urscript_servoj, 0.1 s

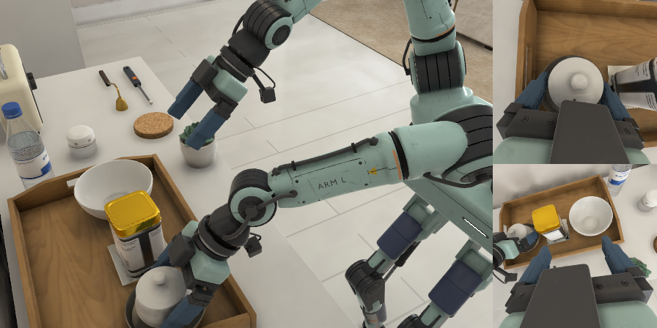R joints -48 19 -49 98 -23 17 21, 524 -204 209, 70 -5 -71, -7 -100 0, 94. L joints -15 62 6 47 -46 33 27, 658 4 53, 63 -11 -77, -18 -98 0, 94. Torso joints 277. Camera 740 427 655, -37 -68 -63, -88 47 0
servoj([-0.8412, 0.3393, -0.8626, 1.7047, -0.3964, 0.2990, 0.3616]) # right
rq_move(0) # right
servoj([-0.2630, 1.0756, 0.0961, 0.8255, -0.8006, 0.5820, 0.4679]) # left
rq_move(0) # left
set_torso([0.277])

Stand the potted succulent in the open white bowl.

servoj([-0.8690, 0.2721, -0.9397, 1.8204, -0.4481, 0.2447, 0.3692]) # right
servoj([-0.2999, 0.9253, 0.0658, 1.0009, -0.8111, 0.5751, 0.5288]) # left
